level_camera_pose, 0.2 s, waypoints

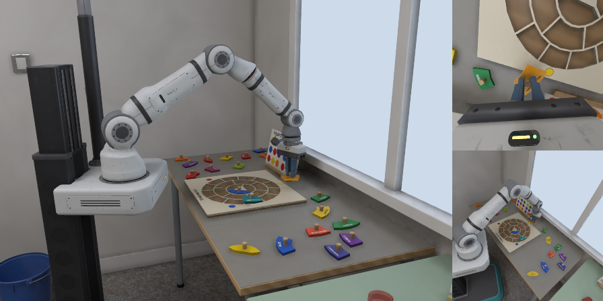R 245 501 1481, 0 100 0, -65 0 76, 13. Base. Camera 575, -1 26 97, 100 2 0
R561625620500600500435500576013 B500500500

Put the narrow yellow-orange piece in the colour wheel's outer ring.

R548625625499600499461500592000
